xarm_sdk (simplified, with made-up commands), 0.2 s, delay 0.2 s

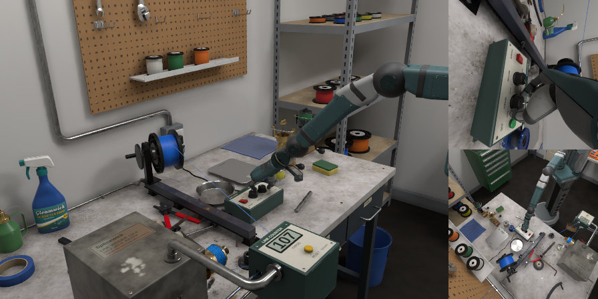R 647 455 878, 50 -18 -85, 24 97 -7, 21, tips 17 21 124, 16 71 125, 7 44 66. Base. Camera -544 971 1546, 88 -28 -37, -31 -95 -3
arm.set_servo_cartesian([646.9, 454.8, 878.0, -175.4, 31.8, 168.7])
arm.set_gripper_position(190)
arm.move_thumb(17.3, 21.1, 124.0)
arm.move_index(15.7, 71.1, 125.3)
arm.move_middle(6.8, 43.8, 65.8)
base.move(0.0, 0.0, 0.0)

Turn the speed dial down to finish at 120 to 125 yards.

arm.set_servo_cartesian([647.8, 454.7, 878.2, -175.4, 27.2, 164.2])
arm.set_gripper_position(194)
arm.move_thumb(15.3, 21.1, 124.0)
arm.move_index(14.8, 71.9, 125.2)
arm.move_middle(5.8, 43.7, 73.9)
